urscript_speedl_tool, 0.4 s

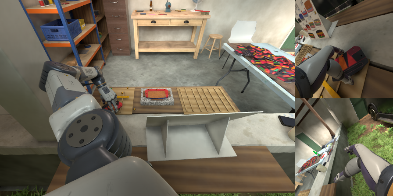R 540 335 -156, 30 30 91, 95 1 -32, 96, tips 15 -12 123, 21 106 124, 4 106 125, -13 107 122, -28 104 102. L -239 593 586, 0 100 0, -73 0 68, 96, tips 15 12 123, 24 -105 124, 6 -106 125, -10 -40 66, -21 -39 59. Base. Head 62 41. Camera 618, 0 66 75, 100 0 0

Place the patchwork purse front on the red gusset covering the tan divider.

speedl(in_tool([0.000, 0.000, 0.000, 0.00, 0.00, 0.00]), a=5) # right
rq_move(0) # right
set_thumb([0.000, 0.000, 0.000]) # right
set_index([0.000, 0.000, 0.000]) # right
set_middle([0.000, 0.000, 0.000]) # right
set_ring([0.000, 0.000, 0.000]) # right
set_little([0.000, 0.000, 0.000]) # right
speedl(in_tool([0.000, 0.000, 0.002, 0.00, 0.00, 0.00]), a=5) # left
rq_move(23) # left
set_thumb([0.000, -0.025, 0.002]) # left
set_index([0.000, 0.018, 0.003]) # left
set_middle([0.000, 0.011, -0.001]) # left
set_ring([0.000, 0.000, 0.000]) # left
set_little([0.000, 0.000, 0.000]) # left
set_base([0.000, 0.000, 0.000])
set_head([0.00, 0.00])
